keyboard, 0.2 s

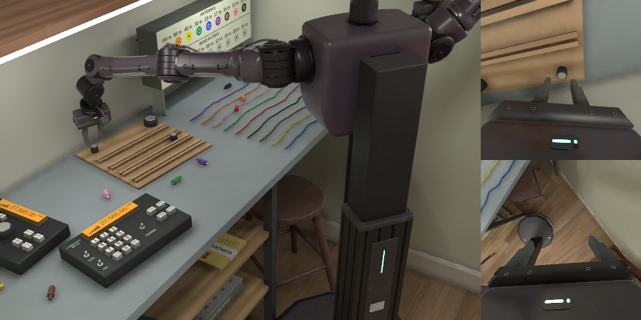R 586 709 1843, 0 100 0, 95 0 31, 110. L -509 973 1710, -15 96 23, -84 0 -54, 39. Base. Camera 1038, -1 53 85, 100 3 0

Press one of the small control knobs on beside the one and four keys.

L> f12
